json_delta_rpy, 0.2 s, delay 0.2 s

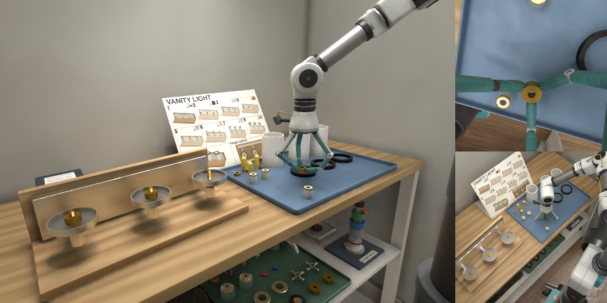R 407 -353 39, 0 0 -100, -36 -93 0, 22, tips 0 -16 166, 15 9 166, -15 9 167. Base. Camera 36 349 369, 66 -69 -30, -73 -68 -3

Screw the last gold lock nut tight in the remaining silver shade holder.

{"arm": {"position": {"x": 9.7, "y": 24.3, "z": 14.2}, "rotation": {"roll": 0.1, "pitch": -0.1, "yaw": 8.1}, "grip": 0.04}}
